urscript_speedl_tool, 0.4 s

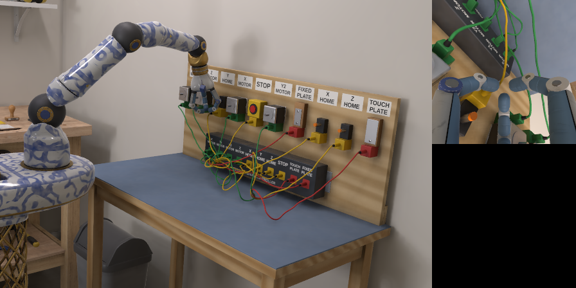R -10 351 2037, 21 97 14, -88 13 46, 17, tips 0 -17 133, 15 8 132, -14 8 133. Base. Camera 582, 2 23 97, 100 -7 0

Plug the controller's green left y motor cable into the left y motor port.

speedl(in_tool([-0.016, -0.004, 0.031, 0.00, 0.00, 0.00]), a=5)
rq_move(223)
set_thumb([0.000, 0.000, 0.000])
set_index([0.000, 0.000, 0.000])
set_middle([0.000, 0.000, 0.000])
set_base([0.000, 0.000, 0.000])
